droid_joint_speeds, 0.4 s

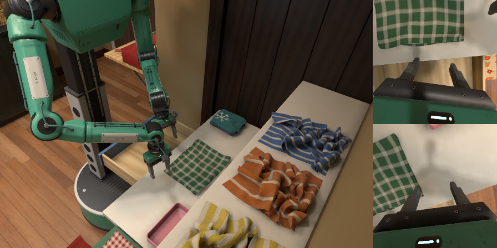R joints 35 23 -70 81 34 -73 69, 539 -116 874, 13 -2 -99, -22 -98 0, 70. L joints -3 9 -38 98 -4 -70 26, 433 58 872, 36 -8 -93, -24 -97 -1, 70. Torso joints 925. Base. Camera 1086 -656 1812, -46 60 -66, 78 62 3

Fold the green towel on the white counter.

[0.19, -0.52, 0.05, -0.72, 0.08, 0.04, -0.15, 0.37, 0.09, -0.28, -0.12, -0.28, -0.20, 0.01, 0.09, 0.36, -0.001, 0.000, 0.000, 0.000]
